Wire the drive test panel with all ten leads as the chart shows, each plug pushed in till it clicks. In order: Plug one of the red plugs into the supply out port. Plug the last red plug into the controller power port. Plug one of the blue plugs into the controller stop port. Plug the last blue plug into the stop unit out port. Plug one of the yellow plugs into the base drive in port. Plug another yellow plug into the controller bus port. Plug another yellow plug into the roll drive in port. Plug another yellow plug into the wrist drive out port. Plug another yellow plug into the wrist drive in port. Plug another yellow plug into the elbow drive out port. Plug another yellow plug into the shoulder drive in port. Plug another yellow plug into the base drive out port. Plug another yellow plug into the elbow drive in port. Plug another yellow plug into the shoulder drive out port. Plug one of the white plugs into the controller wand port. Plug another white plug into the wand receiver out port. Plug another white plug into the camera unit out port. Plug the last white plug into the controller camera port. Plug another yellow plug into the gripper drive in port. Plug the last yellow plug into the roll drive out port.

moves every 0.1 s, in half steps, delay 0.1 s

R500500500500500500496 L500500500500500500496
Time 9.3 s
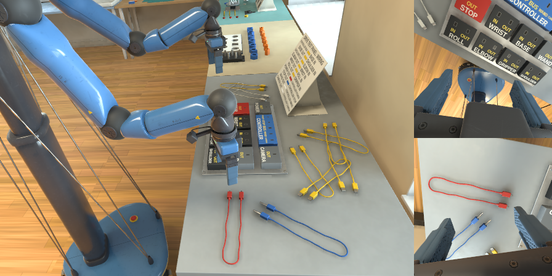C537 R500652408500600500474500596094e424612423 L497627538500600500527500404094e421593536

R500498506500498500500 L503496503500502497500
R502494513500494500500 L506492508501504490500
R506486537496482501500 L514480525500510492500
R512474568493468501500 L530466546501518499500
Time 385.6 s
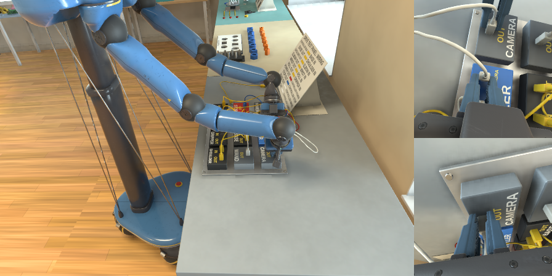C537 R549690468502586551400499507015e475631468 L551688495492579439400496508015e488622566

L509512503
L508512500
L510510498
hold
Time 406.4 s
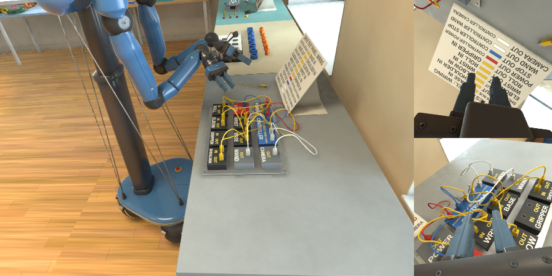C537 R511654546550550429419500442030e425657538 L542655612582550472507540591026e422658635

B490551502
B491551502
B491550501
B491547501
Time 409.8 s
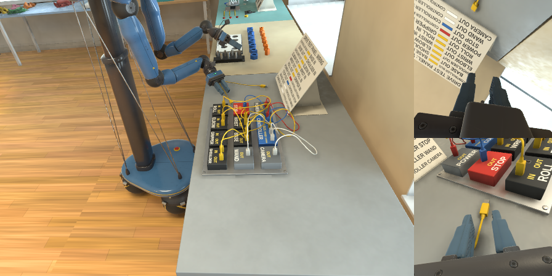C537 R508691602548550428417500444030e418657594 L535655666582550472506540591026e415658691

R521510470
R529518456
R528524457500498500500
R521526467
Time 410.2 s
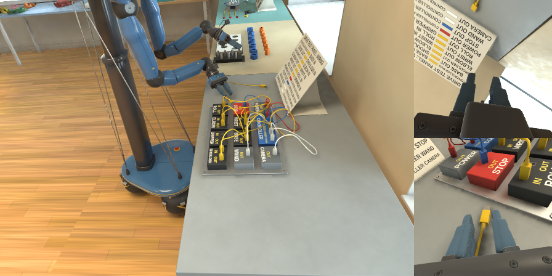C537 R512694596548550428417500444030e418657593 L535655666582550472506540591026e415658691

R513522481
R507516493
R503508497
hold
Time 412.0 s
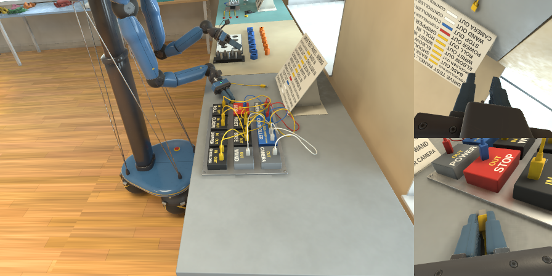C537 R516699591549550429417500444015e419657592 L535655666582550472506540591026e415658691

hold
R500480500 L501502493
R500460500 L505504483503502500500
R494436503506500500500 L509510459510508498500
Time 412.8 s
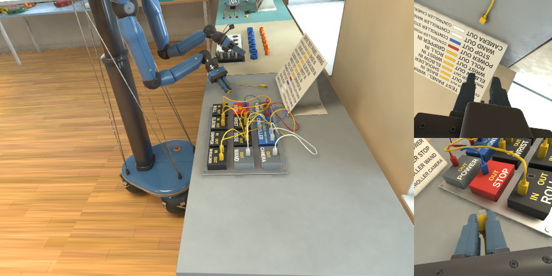C537 R511683594550560438418509443015e415658590 L540660649579553471516528595026e421658689

R433496543561494501500 L527530389524520498500
R430496546564492501500 L523526405520518500500
R430496546564492501500 L519520423517514500500
R437496542555492501500 L511514452511508500500
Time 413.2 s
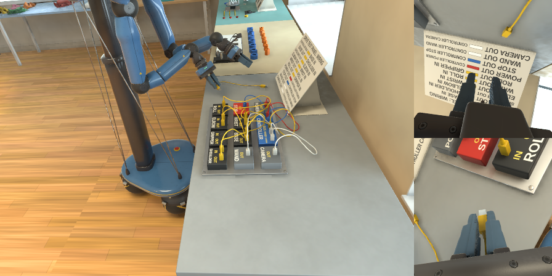C537 R496682604552581474421534449015e402658581 L545666626576558470530511595026e432655681

R449496535547492501500 L505506477506504500500
R468498524530496501500 L501502493
R485498513516498501500
R494500506
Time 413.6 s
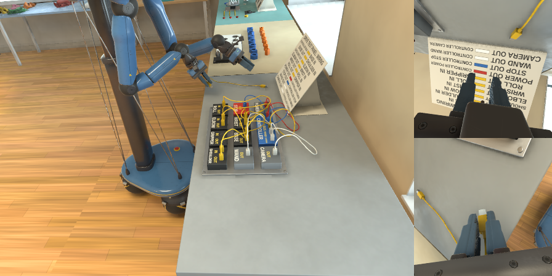C537 R486681610553585500423548457015e389656575 L546668621575559470532507594026e436654678

hold
hold
hold
hold
B497506500
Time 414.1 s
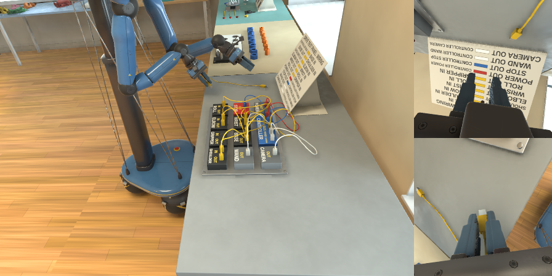C537 R486681611552585502423548458015e388656575 L547668621575559470532507594026e436654678

B493517499
B488528498
R496496510499500499500 B485534498
B485534498
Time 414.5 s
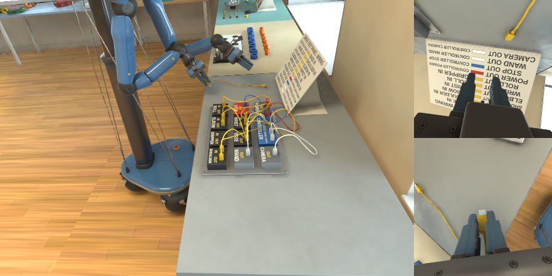C537 R484681616552585502423548458015e385656582 L545668626575559470532507594026e433654684

R497498503 B488529499
B491520499
B496509499
hold
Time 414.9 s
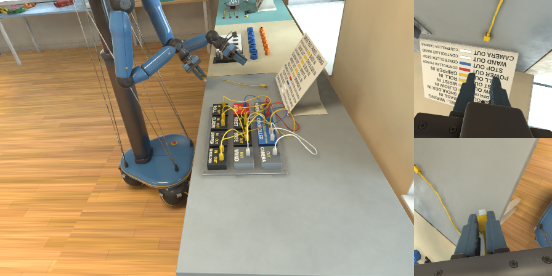C537 R478680631553585501423548458015e380656595 L539667642575558469533508594026e429654697

hold
hold
hold
hold
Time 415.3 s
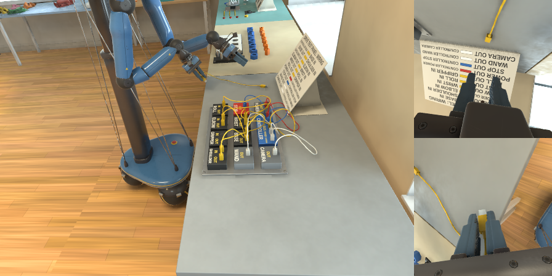C537 R479681629553585501423548458015e380656595 L539668640575559469533507594026e429654697

hold
hold
hold
L504508496
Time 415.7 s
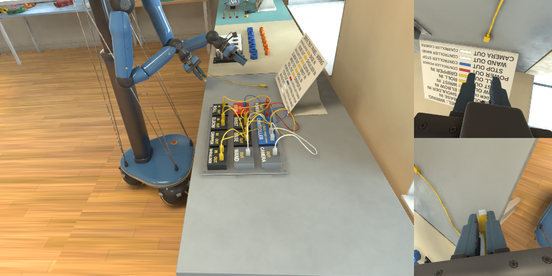C537 R478681631553585501423548458015e380656595 L539668641575559469533507594026e429654698

L510520496501500499500
L523546491504500499500
L535572484507502499500
L541584478507502499500
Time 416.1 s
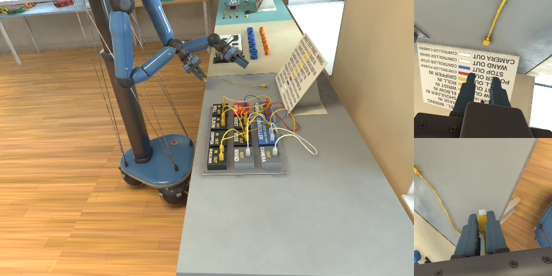C537 R478681630553585501423548458015e380656595 L542673639575559470533505594026e430653697

L539582477506502497500
L525556486506502497500
L511528494
L504510499
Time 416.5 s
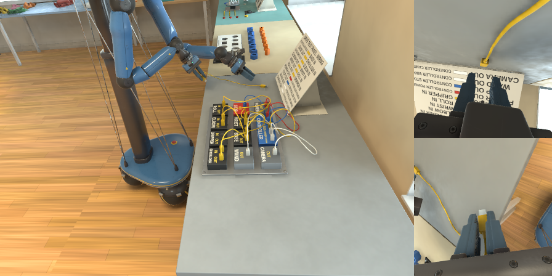C537 R478681630553585501423548458015e380656595 L550690635576559472534500594026e437650692

L500502500
hold
hold
L508502497
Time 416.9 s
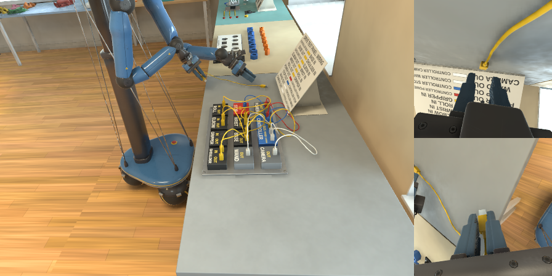C537 R478681630553585501423548458015e380656595 L550691635576559472535500594026e438650692

L517506494
L534510491500502500500
L548518485500504500500
L546522484500504500500
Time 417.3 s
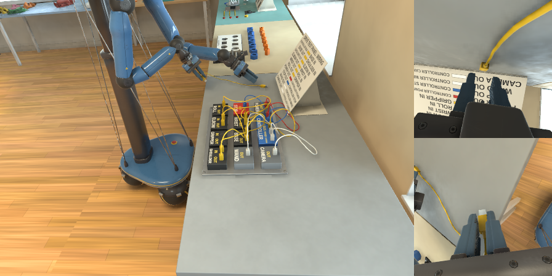C537 R478681630553585501423548458015e380656595 L555693633576559472535500594026e442648690

L537526488
L523522494
L508516497
hold
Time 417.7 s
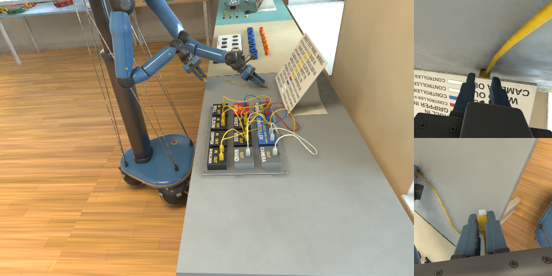C537 R478681630553585501423548458015e380656595 L563698630575559470537500593026e452641685

hold
hold
L500502500500502500474
hold
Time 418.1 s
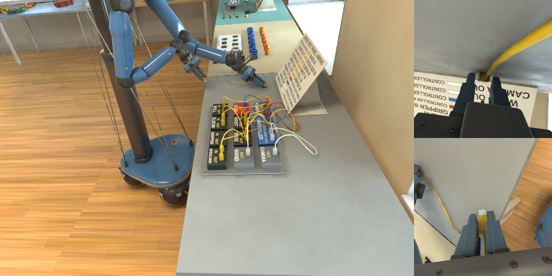C537 R478681630553585501423548458015e380656595 L563699630575559470537500593026e453640685

L500498500500500500500
hold
hold
hold
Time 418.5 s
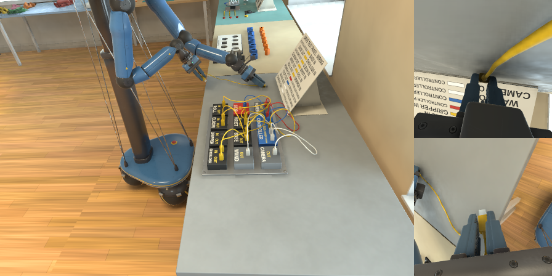C537 R478681630553585501423548458015e380656595 L563699630575559470537500593015e453640685

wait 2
R501494493 L500480500
R505486483503502500500 L500456500
R514470460508506500500 L496430499494496503500
R523454433513510501500 L490414493487490510500
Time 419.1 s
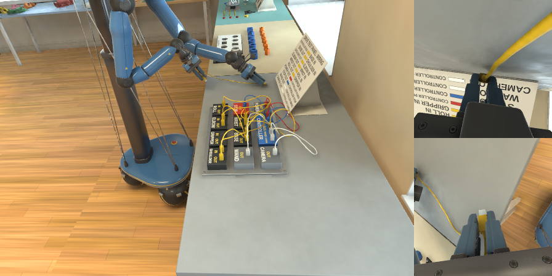C537 R479679628553585502423549459015e379656596 L563695630575559470537500593015e451641686

R530440412516514501500 L481432485475482520500
R536432401518516501500 L473456479464474532500
R541430392520516503500 L469468475457468539500
R547430384521518504500 L466468472454466542500
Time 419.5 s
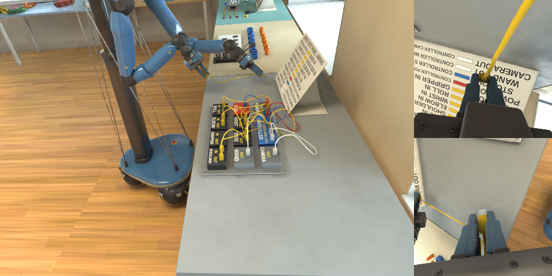C537 R486665607552585509419553475015e391658605 L558679627568566468519527594015e449643686

R559436368524520507500 L463468469455466543500
R569446355526522508500 L461468468458464546500
R571462356526520508500 L461468468460464547500
R566478369524518507500 L460468469461464549500
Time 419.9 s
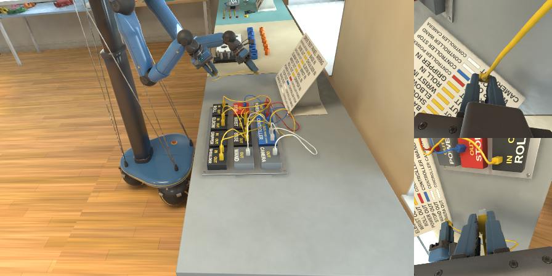C537 R497653582551585516415552495015e413657597 L551673622556573462485554583015e450642684

R565486379523518508500 L461466471462466550500
R564488386521518510500 L460464472467466551500
R557490399520516508500 L460466472471466553500
R549492416516512507500 L461466471472468551500
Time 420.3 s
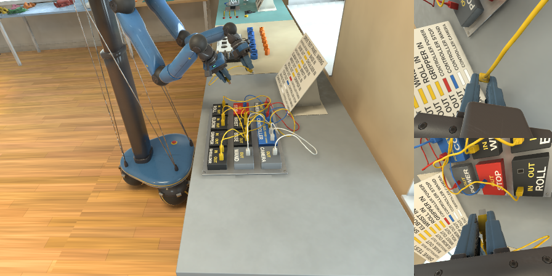C537 R512649553548584526412545516015e432647578 L542666615538580453444560557015e453639682

R533496443510508504500 L461466471477468553500
R518498473506506503500 L461466471479470553500
R508500491 L460466472484472554500
L462466474488472552500
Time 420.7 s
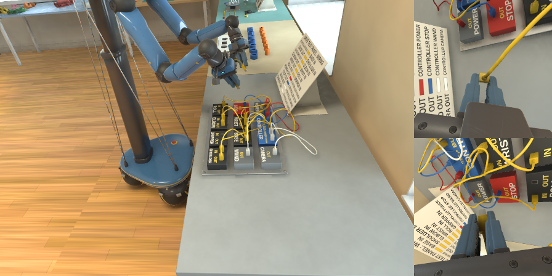C537 R519648540546583531412540526015e439639567 L533658608518582446413539529015e457635680

L466468475491476547500
L469474478495482540500
L480482486496488527500
L490492493497494514500
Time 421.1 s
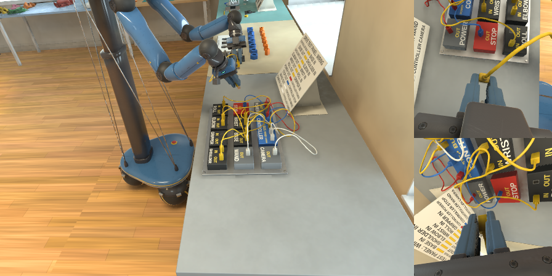C537 R519648540547583530412540526015e440639567 L525652603499581442401506510015e461630677

L496496499500498506500
R499498501
hold
hold
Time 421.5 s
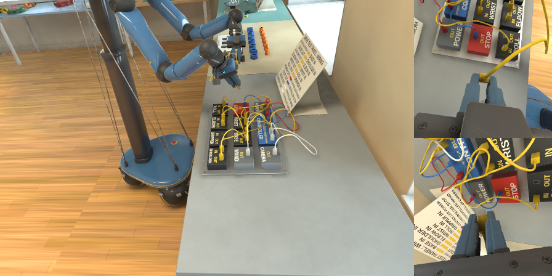C537 R519648540546583530412540526015e440639567 L524651602495581441400500507015e462629676

hold
B499499500
B497493500
B493485500
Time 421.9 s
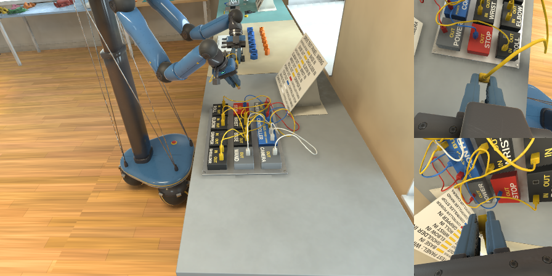C537 R519648539546583530412540526015e439639566 L524651601495581441400500507015e462629675

B489477501
B486470501
L494498492 B485464500
B483462500
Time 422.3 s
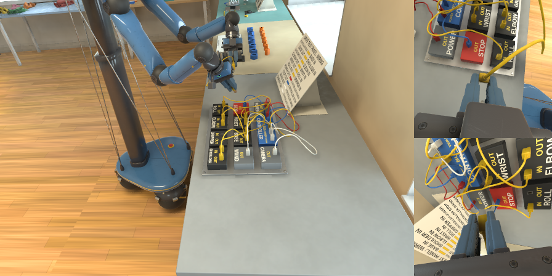C537 R513648529546583530412540526015e435639558 L518651591496581441400500507015e457629667

B483462501
B483462501
B484465501
B486470501
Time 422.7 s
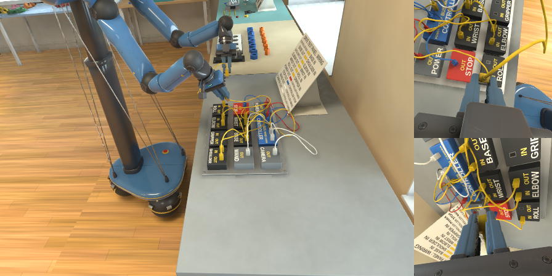C537 R505648512546583531412540526015e426639542 L509651574496581442400500507015e448629650

B489476500
B493483500
B496491500
hold
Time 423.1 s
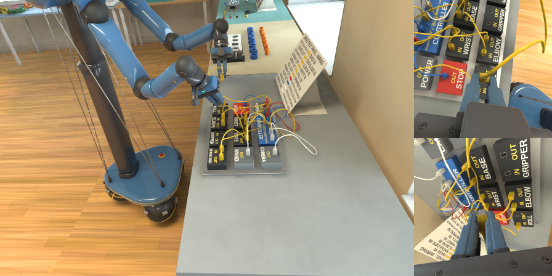C537 R500648502547583531412540526015e420639531 L504650565496581442400500507015e442629640

hold
hold
hold
hold
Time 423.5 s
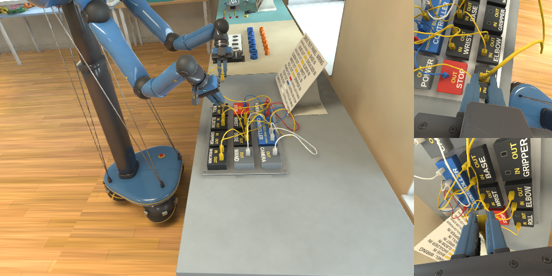C537 R500648504546583530412540525015e420639530 L504651566496581441400500507015e442629639

hold
L500500500
hold
hold
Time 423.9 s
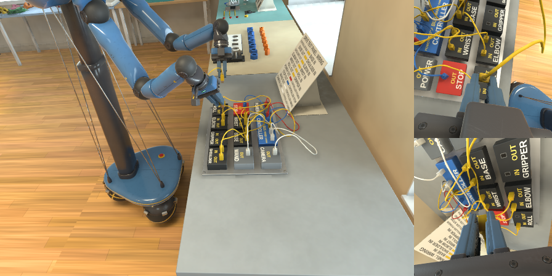C537 R500648503546583531412540526015e420639530 L504651565496581442400500507015e442629639

hold
hold
R499502501 L497502497
R497520506501498504500 L497518489
